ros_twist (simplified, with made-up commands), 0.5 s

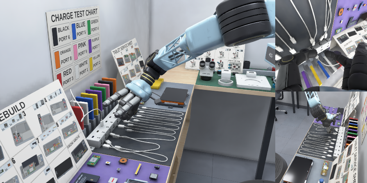R 778 100 89, 53 42 -74, 22 77 59, 21, tips 0 -23 158, 30 118 163, 0 21 160, -30 124 157. Base. Camera 640 1054 574, 7 -93 -36, -100 -8 1

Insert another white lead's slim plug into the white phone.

twist: {linear: {x: 0.045, y: 0.011, z: -0.051}, angular: {x: -0.54, y: 0.35, z: 0.13}}
gripper: {position: 0.021}
thumb: {thumb_x: 0.000, thumb_y: 0.000, thumb_z: 0.000}
index: {index_x: 0.000, index_y: 0.006, index_z: -0.005}
middle: {middle_x: 0.000, middle_y: 0.000, middle_z: 0.000}
ring: {ring_x: 0.000, ring_y: 0.000, ring_z: 0.000}
cmd_vel: {linear: {x: 0.000, y: 0.000}, angular: {z: 0.000}}
